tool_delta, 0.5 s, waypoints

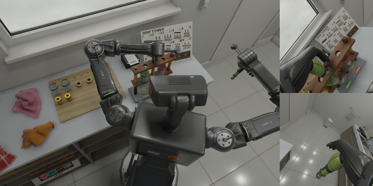R 604 807 628, -1 100 0, 93 1 37, 96, tips 15 -12 123, 21 106 124, 4 106 125, -13 107 122, -28 104 102. L 113 815 734, -1 100 2, 3 2 -100, 14, tips 15 -30 124, 24 -57 125, 6 -61 125, -10 -42 56, -22 -42 51. Base. Camera 1941, 2 85 52, 100 -3 0

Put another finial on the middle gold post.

R500500500500500500500 L499500490500500500513t500510500i500488500m500490500r500500500l500501501 B500500500
